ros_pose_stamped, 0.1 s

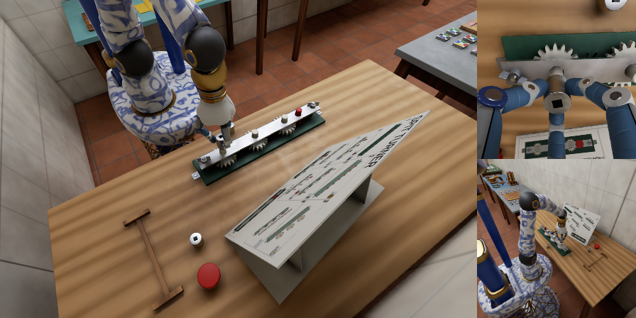R 397 99 950, 0 0 -100, 53 85 0, 23, tips 0 -19 146, 16 9 147, -17 10 146. Base. Camera 773 -45 1423, -51 26 -82, 52 85 -5
pose: {position: {x: 0.3971, y: 0.0994, z: 0.9500}, orientation: {x: 0.276, y: 0.961, z: -0.001, w: 0.001}}
gripper: {position: 0.0226}
thumb: {thumb_x: 0.0000, thumb_y: -0.0188, thumb_z: 0.1462}
index: {index_x: 0.0165, index_y: 0.0094, index_z: 0.1466}
middle: {middle_x: -0.0173, middle_y: 0.0102, middle_z: 0.1462}
base: {forward: 0.0000, left: 0.0000, turn_left: 0.000}

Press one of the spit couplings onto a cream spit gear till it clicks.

pose: {position: {x: 0.3971, y: 0.0987, z: 0.9477}, orientation: {x: 0.272, y: 0.962, z: 0.008, w: -0.001}}
gripper: {position: 0.0063}
thumb: {thumb_x: 0.0000, thumb_y: 0.0052, thumb_z: 0.1322}
index: {index_x: -0.0136, index_y: -0.0086, index_z: 0.1246}
middle: {middle_x: 0.0127, middle_y: -0.0068, middle_z: 0.1252}
base: {forward: 0.0001, left: 0.0001, turn_left: 0.000}
